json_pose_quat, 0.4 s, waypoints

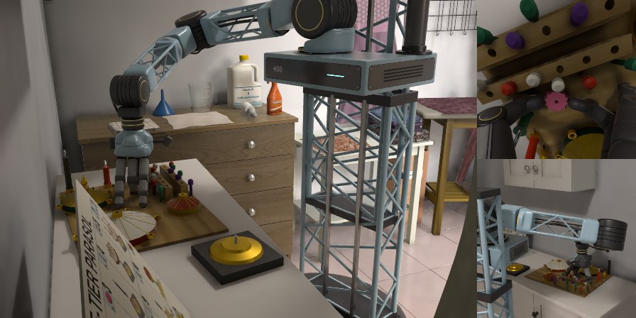R 531 -242 816, 1 1 -100, 58 82 2, 39, tips 0 -32 158, 30 114 166, 0 30 160, -30 114 166. Base. Camera 1055 896 1283, -58 -75 -30, -79 62 -2
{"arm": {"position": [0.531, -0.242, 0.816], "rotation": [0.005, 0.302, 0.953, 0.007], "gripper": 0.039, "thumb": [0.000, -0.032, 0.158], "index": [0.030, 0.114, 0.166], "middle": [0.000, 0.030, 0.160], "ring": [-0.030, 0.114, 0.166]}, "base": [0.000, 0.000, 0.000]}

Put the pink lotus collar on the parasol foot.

{"arm": {"position": [0.531, -0.242, 0.817], "rotation": [0.003, 0.302, 0.953, 0.002], "gripper": 0.024, "thumb": [0.000, -0.029, 0.157], "index": [0.030, 0.109, 0.169], "middle": [0.000, 0.027, 0.159], "ring": [-0.030, 0.108, 0.170]}}
